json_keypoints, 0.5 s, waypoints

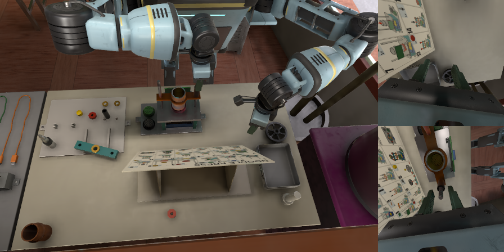R 341 -12 238, 0 1 -100, -100 -1 0, 35. L 459 183 143, 0 0 -100, -91 42 0, 54. Base. Camera 808 -98 866, -44 6 -90, 7 100 4
{"right": {"points": [340.9, -12.5, 357.5, 368.1, -11.7, 237.5, 313.4, -12.1, 237.6]}, "left": {"points": [458.6, 183.3, 262.8, 425.3, 198.4, 142.7, 492.3, 167.3, 142.9]}, "base": [0.0, 0.0, 0.000]}

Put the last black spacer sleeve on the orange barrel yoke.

{"right": {"points": [341.8, -70.9, 416.3, 369.0, -70.3, 296.3, 314.3, -70.7, 296.4]}, "left": {"points": [458.5, 183.4, 262.8, 425.2, 198.4, 142.7, 492.2, 167.4, 143.0]}, "base": [0.0, -0.1, 0.000]}
